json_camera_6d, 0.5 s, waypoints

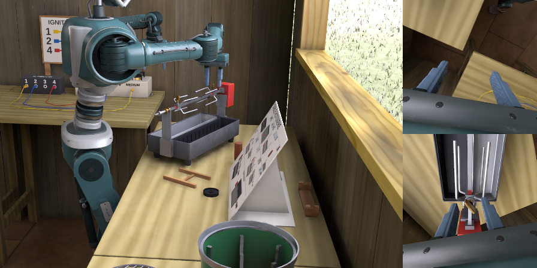R 48 -205 2114, -2 95 31, -95 -12 30, 41. L -209 -296 2318, -2 95 31, -99 2 -13, 76. Base. Camera 705, 2 -95 -31
{"right": {"position": [0.048, -0.205, 2.114], "rotation": [-0.322, 0.287, -0.902, -0.946, -0.120, 0.300], "gripper": 0.041}, "left": {"position": [-0.209, -0.296, 2.318], "rotation": [0.131, 0.311, -0.941, -0.991, 0.017, -0.132], "gripper": 0.076}, "base": [0.000, 0.000, 0.000]}

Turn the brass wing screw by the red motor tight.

{"right": {"position": [0.048, -0.205, 2.114], "rotation": [-0.312, 0.288, -0.905, -0.950, -0.116, 0.291], "gripper": 0.001}, "left": {"position": [-0.209, -0.296, 2.318], "rotation": [0.132, 0.304, -0.944, -0.991, 0.016, -0.133], "gripper": 0.076}, "base": [0.000, 0.000, 0.000]}
